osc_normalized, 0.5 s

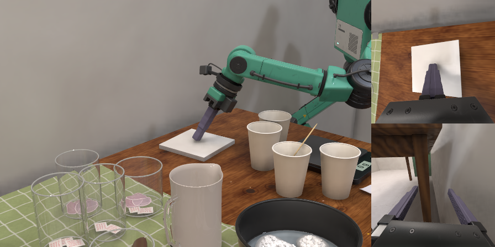R 331 -104 553, 76 65 -7, 64 -76 -11, 80. L 581 260 778, 48 -3 -88, -56 -78 -28, 0. Camera 623 1435 1244, -1 -94 -35, -100 1 -2

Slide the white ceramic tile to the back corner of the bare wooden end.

[-0.002, -0.003, 0.000, 0.000, 0.000, 0.000, -1.00, -0.445, -0.494, 0.013, 0.010, 0.034, -0.086, 1.00]
